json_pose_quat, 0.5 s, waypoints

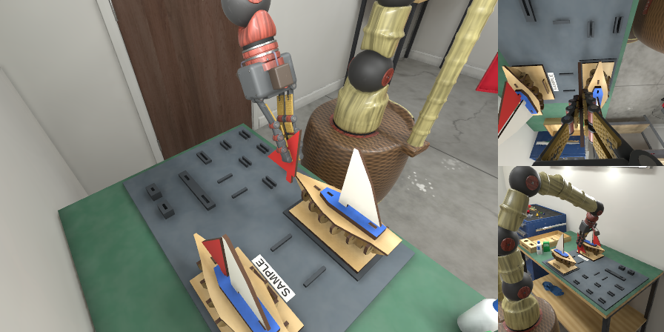R 493 187 1009, -4 45 -89, -99 -10 0, 5. Base. Camera 765 501 1361, -36 -63 -69, -85 52 -4
{"arm": {"position": [0.493, 0.187, 1.009], "rotation": [0.158, -0.723, 0.650, 0.172], "gripper": 0.005}, "base": [0.000, 0.000, 0.000]}

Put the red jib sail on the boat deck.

{"arm": {"position": [0.429, 0.248, 1.000], "rotation": [0.152, -0.726, 0.648, 0.174], "gripper": 0.000}}
